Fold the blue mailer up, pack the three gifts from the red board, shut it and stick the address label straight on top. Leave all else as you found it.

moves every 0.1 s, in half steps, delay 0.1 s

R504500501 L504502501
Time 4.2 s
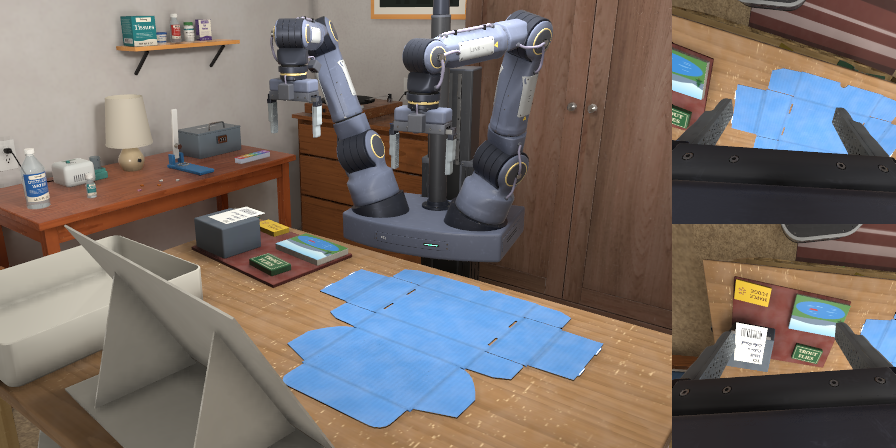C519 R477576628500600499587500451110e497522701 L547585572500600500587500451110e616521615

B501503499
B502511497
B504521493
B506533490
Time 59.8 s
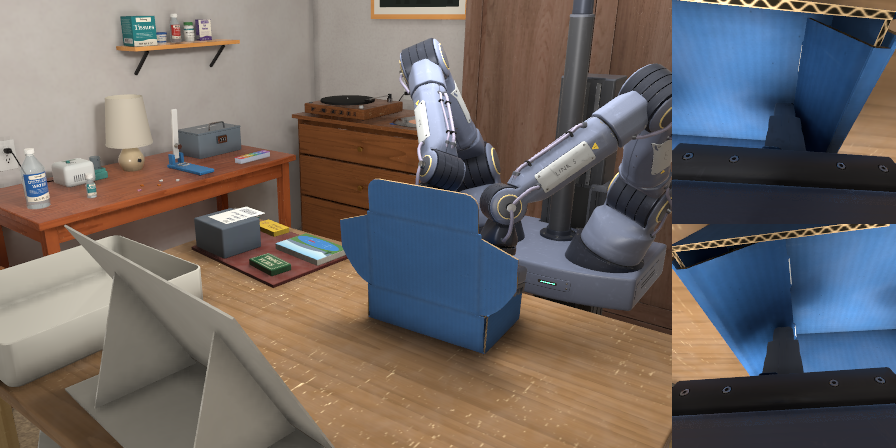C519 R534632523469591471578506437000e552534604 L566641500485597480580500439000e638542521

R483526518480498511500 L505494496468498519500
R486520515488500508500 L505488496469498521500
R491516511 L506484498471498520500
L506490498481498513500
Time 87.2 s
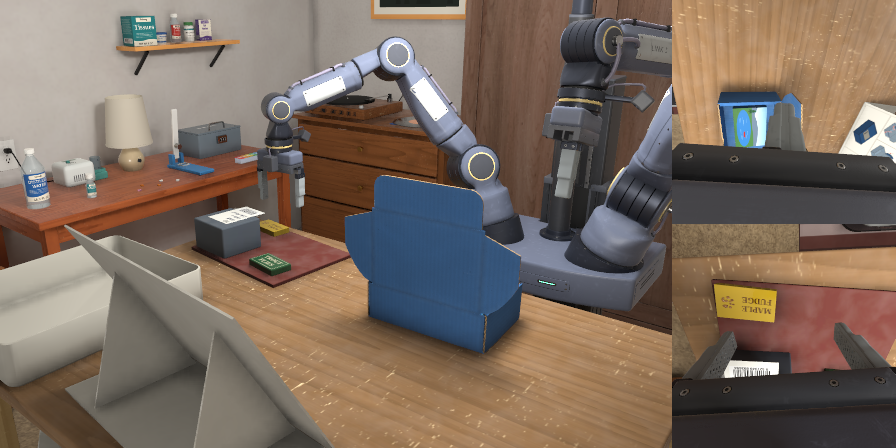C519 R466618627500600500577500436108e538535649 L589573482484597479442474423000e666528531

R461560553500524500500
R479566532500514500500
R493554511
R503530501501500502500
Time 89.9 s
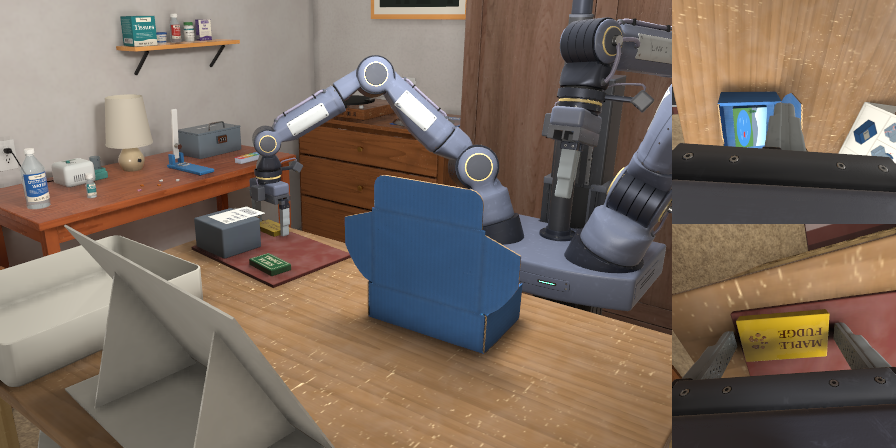C519 R459640636500600500566500425108e527546650 L589573482485597479442474423000e666528531

hold
hold
hold
R503488501
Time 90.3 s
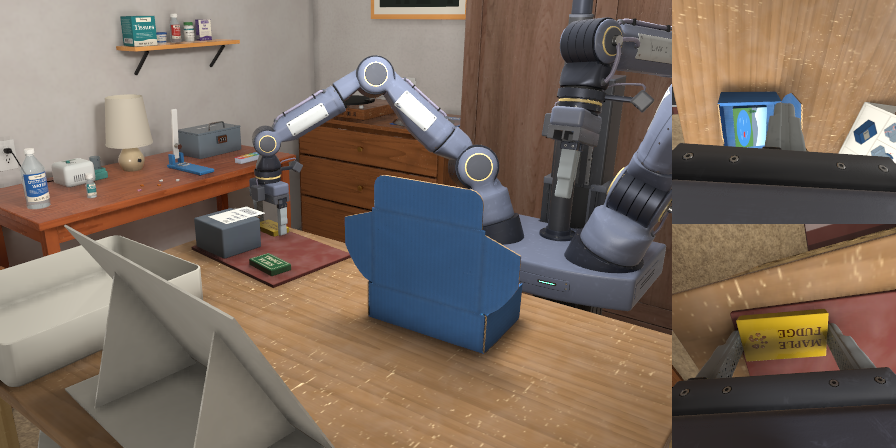C519 R459640636500600500566500425089e527546650 L589573482485597479442474423000e666528531

R503464501
R504432499
R506408494501498502500
R518406479501490502500
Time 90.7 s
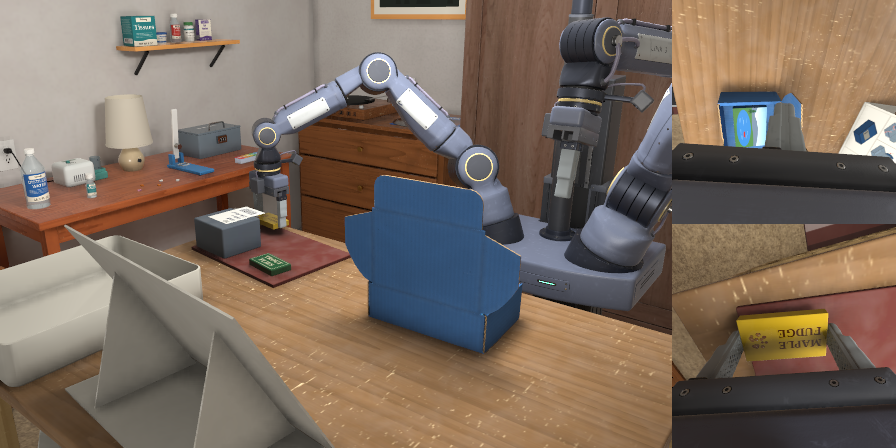C519 R459633636500600500566500425088e529543650 L589573482485597479442474423000e666528531

R539424453500480500500
R555456433499470498500
R562480422500466500500
R565496419500464500500
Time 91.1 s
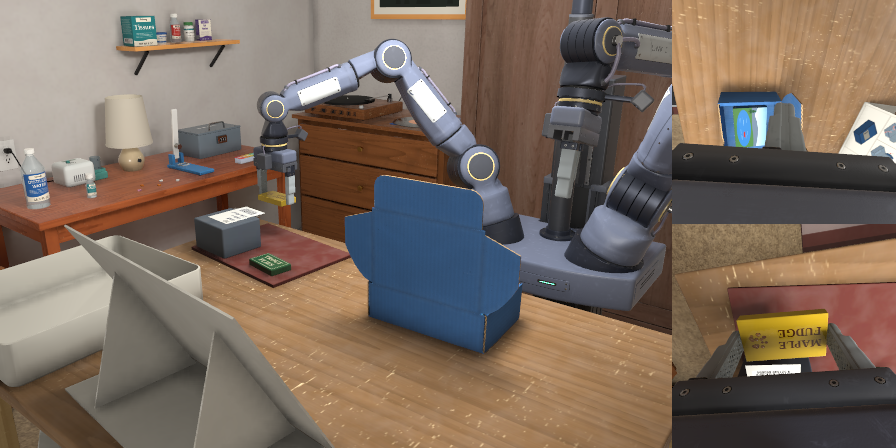C519 R466617627500600500575500434088e537536649 L589573482485597479442474423000e666528531

R567500418500464500500
R567502418500462500500
R567500418500462500500
R567500416500464500500
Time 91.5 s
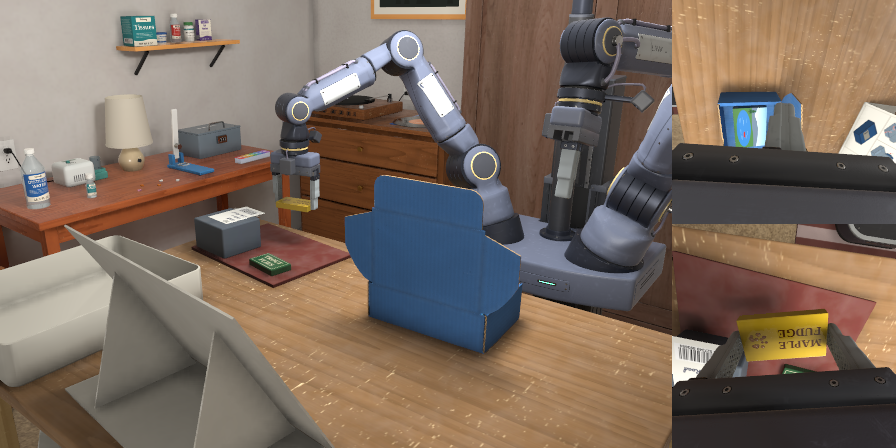C519 R479617610500600500590500457088e543531647 L589573482485597479442474423000e666528531

R567500416500464500500
R567500416499464498500
R565500419499464498500
R567500418500464500500
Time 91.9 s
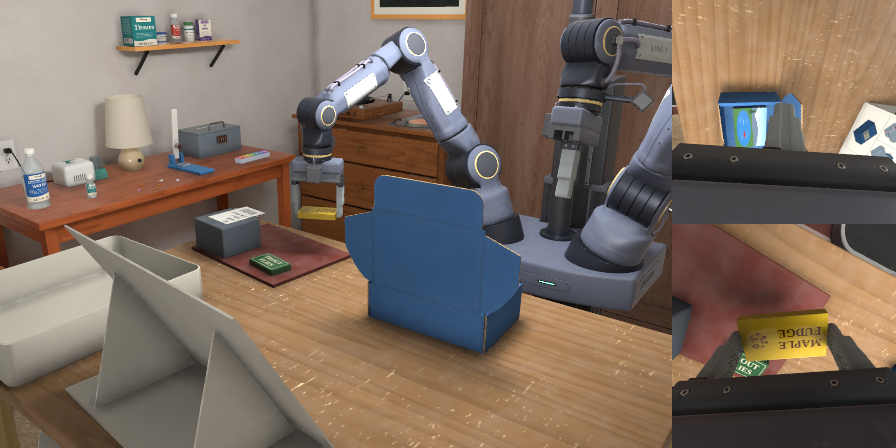C519 R493616592500600500598500482088e545530644 L589573482485597479442474423000e666528531

R569500416500462500500
R569500416500462500500e487508473
R565500419498464501500
R565500419497464499500
